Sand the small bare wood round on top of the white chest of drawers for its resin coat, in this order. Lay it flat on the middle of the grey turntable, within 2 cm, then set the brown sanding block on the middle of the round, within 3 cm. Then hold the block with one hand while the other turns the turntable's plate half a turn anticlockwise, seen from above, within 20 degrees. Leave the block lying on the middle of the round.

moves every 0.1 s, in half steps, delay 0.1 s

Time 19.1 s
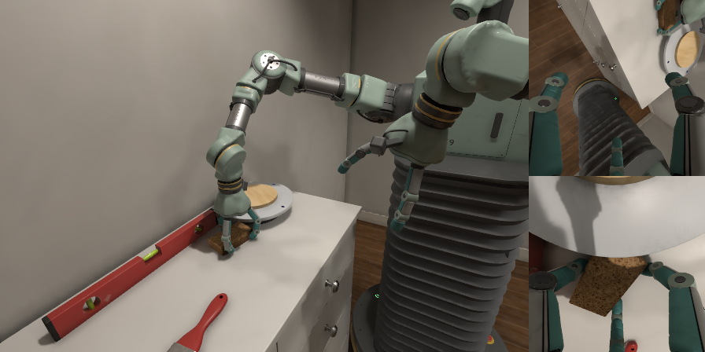C523 R475612406498600500570502429075t500446647i536521647m466521647e504511455 L553560366474591532421461547142t500582647i571459647m429459647e631529325

R504496502500502500500i495497500 L478492514518498514500
Rt500505499i496496498m506495498 L478490514518498514500
Rt500513499i489492496m514491496 L481492512517498513500
Rt500518498i485490494m520489494 L485490509515500512500
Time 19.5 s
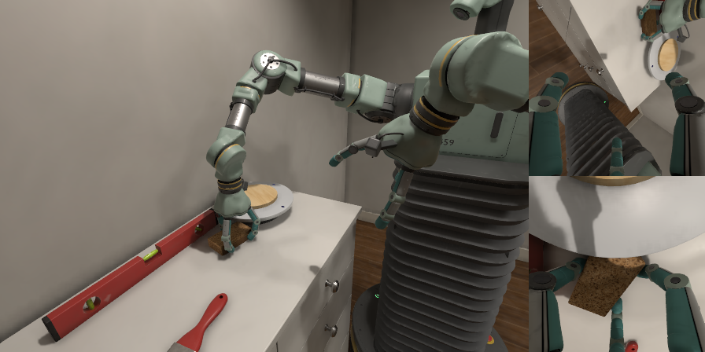C523 R475612406498600501570502428068t500445647i530519646m469519646e504511456 L548559368466584542424449541142t500582647i571459647m429459647e630536325

L488492507512500509500
Rt500518498i489490496m511490496 L492492505509500506500
Ri494490497m505489497
Ri494489498m504488498
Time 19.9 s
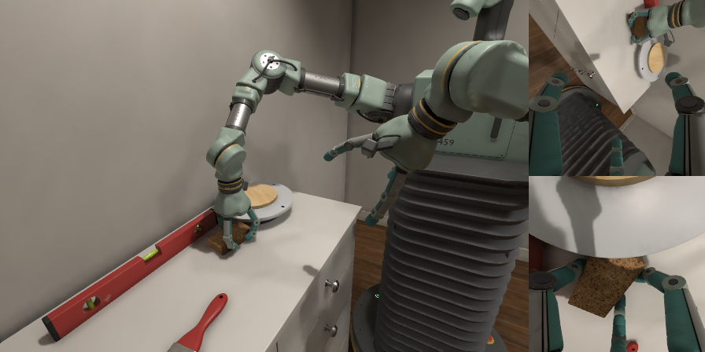C523 R475612406498600501570502428059t500446646i523518644m478519644e504511456 L546558369463580547426444538142t500582647i571459647m429459647e630539325

L501496502501500502500
Ri495488497m504487497
Ri492490496m509490496 L503498501
hold
hold
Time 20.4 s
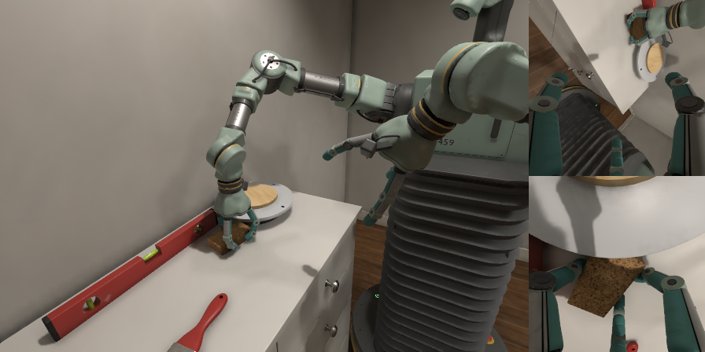C523 R475612406498600500570502428059t500446646i523518645m477518645e504511456 L545558369462579548427443537142t500582647i571459647m429459647e630540325

L506496501
L508496502
hold
hold
hold
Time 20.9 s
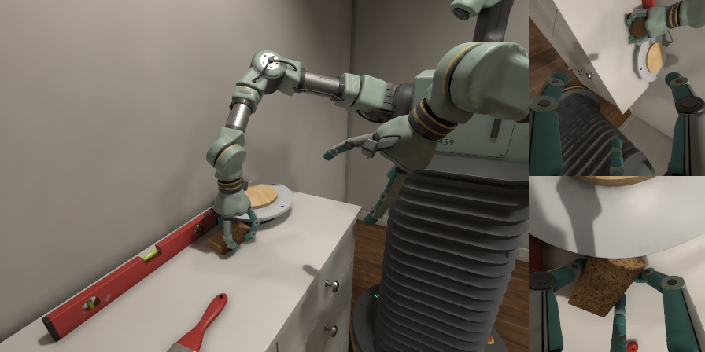C523 R475612406498600500570502428058t500446646i522518645m478518645e504511456 L546558370462579547427443537142t500582647i571459647m429459647e630540325

R498494489 L500498507504500502500
R494494478 L497500514505500504500
R489494467 L493502523509498506500
R488492462 L492504526510498508500
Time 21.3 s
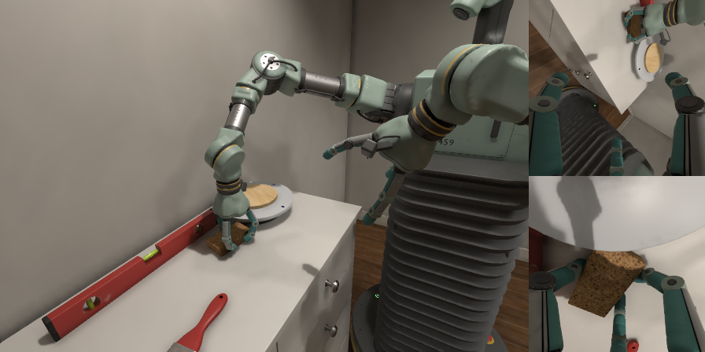C523 R474612404498600501570502428058t500446646i522518645m479518645e504511454 L545558371461578549428441536142t500582647i571459647m429459647e630541325

R490480464 L490506530512498509500e492548510
R492464472m506489496 L488506533514500510500
R496438482 L481510542518500514500
R500416496 L476512552522498517500
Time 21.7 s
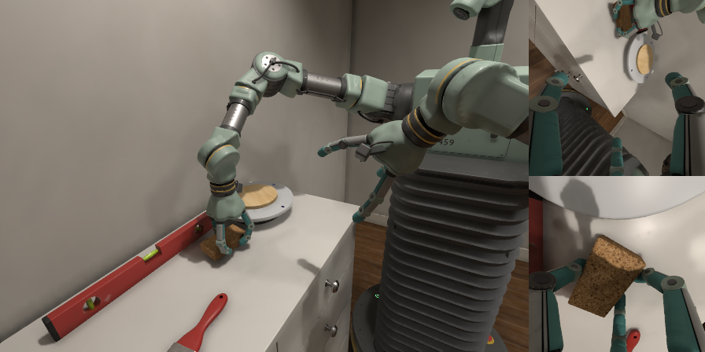C523 R471608398498600501570502428058t500446646i522518645m478518645e505511449 L543559376457572554430435531142t500582647i571459647m429459647e629547326

R512404528e514452541 L469516564529498520500
R525404560500502500500 L462518571533498522500
R539424593500504500500 L456520574535498526500
R546446613500504500500 L453520576535498526500
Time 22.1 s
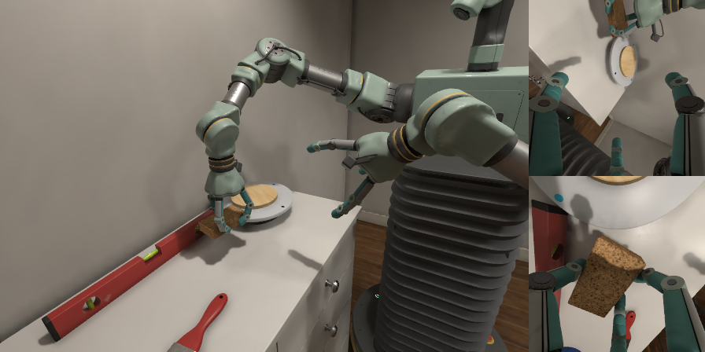C523 R474592405498600500569502428058t500446646i522518645m478518644e508501460 L535562388448554566440422517142t500582647i571459647m429459647e625565333

R551468624500504500500 L449520574536498525500
R553482627500504500500 L448522572536498525500
R554494629502504499500 L444522570537498526500
R553502627503504501500 L443522568536498525500
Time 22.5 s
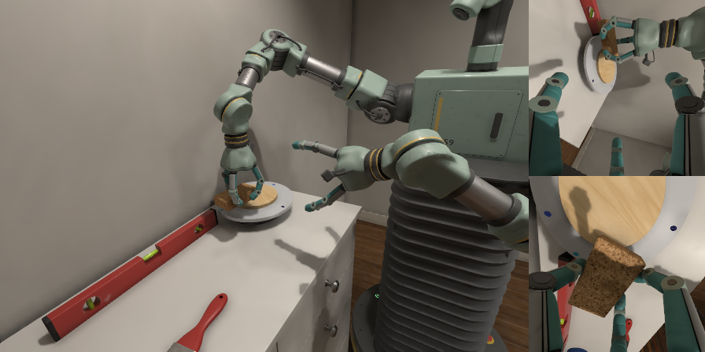C523 R481588423498600499567501426058t500446646i522518645m479518644e511497477 L527565399442535573450413501142t500582647i571459647m429459647e622577341

R549512613502504499500e528516605 L448520560533498522500
R541518592 L454516552528498518500
R528526565502502499500 L465512538521498515500
R518528541 L476508526515498512500
